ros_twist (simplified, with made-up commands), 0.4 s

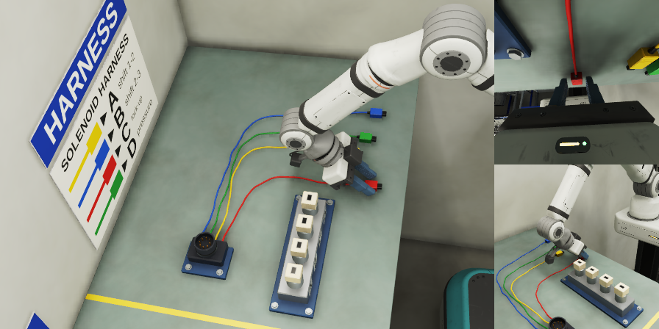R 504 -37 21, -65 1 -76, -2 -100 0, 34. Camera 504 786 1210, 18 -57 -80, -98 -16 -12

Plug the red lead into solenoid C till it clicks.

twist: {linear: {x: 0.000, y: 0.000, z: -0.007}, angular: {x: 0.00, y: 0.00, z: 0.00}}
gripper: {position: 0.000}
